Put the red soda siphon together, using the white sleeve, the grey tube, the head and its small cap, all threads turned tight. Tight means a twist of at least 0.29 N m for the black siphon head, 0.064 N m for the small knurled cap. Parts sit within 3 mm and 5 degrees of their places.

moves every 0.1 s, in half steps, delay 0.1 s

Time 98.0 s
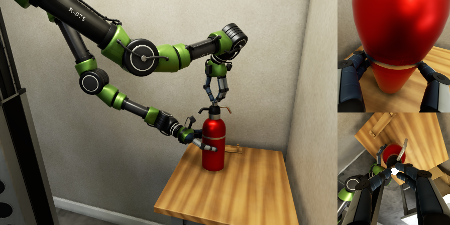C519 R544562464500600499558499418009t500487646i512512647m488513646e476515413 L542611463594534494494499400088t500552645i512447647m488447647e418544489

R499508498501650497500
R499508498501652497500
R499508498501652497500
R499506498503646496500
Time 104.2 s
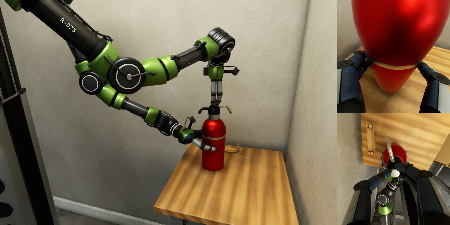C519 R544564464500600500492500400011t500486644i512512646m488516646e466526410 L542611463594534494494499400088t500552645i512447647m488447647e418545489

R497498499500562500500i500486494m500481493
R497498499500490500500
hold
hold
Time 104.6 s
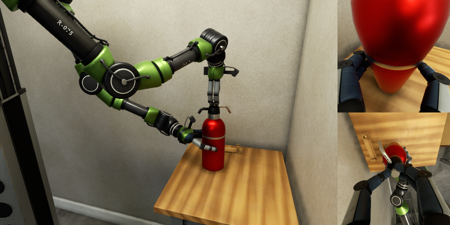C519 R544564464500600499464499407010t500487644i512510645m488517647e463528409 L542610463594534494494499400088t500552645i512447647m488447647e418545489

hold
hold
Rt500513494i500491496m500486495 L497498499t500483500i500513500m500513500
R496496500t500504499i500497499m500496499 Lt500495500i500504500m500504500
Rt500499500i500501500m500501500 Lt500501500i500499500m500499500
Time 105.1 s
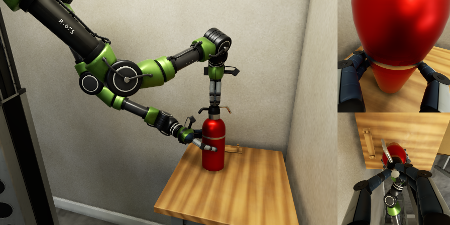C519 R544564464500600499478499402011t500486644i512512646m488517647e465527410 L542611463594534494494499400090t500553645i512446646m488446646e418545489

R497492499t500498500i500502500m500502500 Lt500503500i500498500m500498500
R497474499t500497500i500503500m500503500 Lt500503500i500497500m500497500
R491452495t500496500i500505500m500504500 L493496499t500505500i500496500m500496500
R465436477501500497500t500485501i500517500m500513500 L474488501t500513500i500488500m500488500
R430436456501502497500t500478501i500525500m500519500 L448480503t500516500i500488500
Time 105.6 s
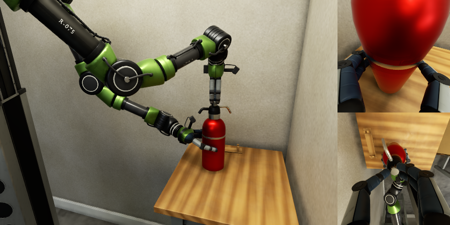C519 R544560464500600499479499402019t500482644i512516646m488521647e465527409 L542610463594534494494499400098t500557645i512442646m488442646e417545489

R398454436t500482501i500520501 L420470505t500512500i500490500m500490500
R383474428498500501500t500489500i500512500m500510499 L396462506
R393492434 L376454506i500498500
R415498448 L366450507
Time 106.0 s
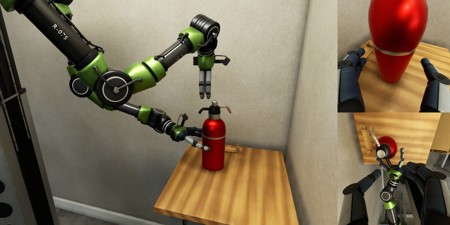C519 R532553456502600500478500402057t500463645i512537647m488537647e456534405 L532607464594535494494499400123t500571645i512430646m488431646e404548490

R449500467 L379454507
L403462507
L440476505
hold
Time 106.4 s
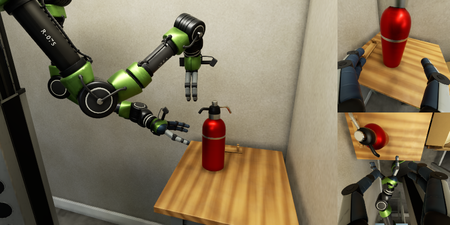C519 R521553450501600499478499402060t500461645i512538646m488538646e449539401 L513600465594535494494500400124t500571645i512430646m488430646e382548492

R499500498501500502500
hold
hold
hold
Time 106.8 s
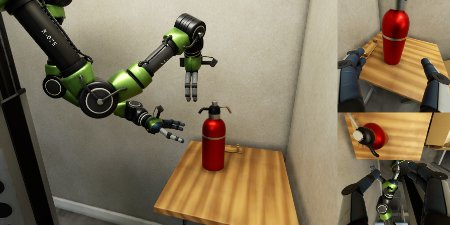C519 R521553449500600499478499402060t500461645i512538646m488538646e449539400 L509599466594535494494499400124t500571645i512430646m488430646e378548492

hold
hold
hold
hold
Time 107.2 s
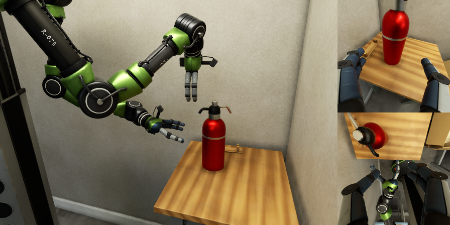C519 R521553449500600499478499402060t500461645i512538646m488538646e449539400 L509598466594534494494499400124t500571645i512430646m488430646e378548492

hold
hold
hold
hold
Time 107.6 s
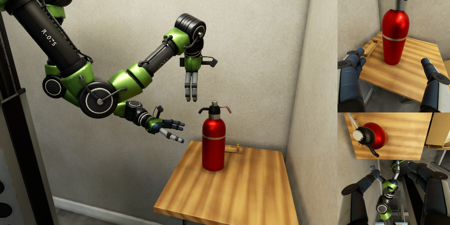C519 R521553449500600499478499402060t500461645i512538646m488538646e449539400 L509598466594534494494499400124t500571645i512430646m488430646e378548492

done
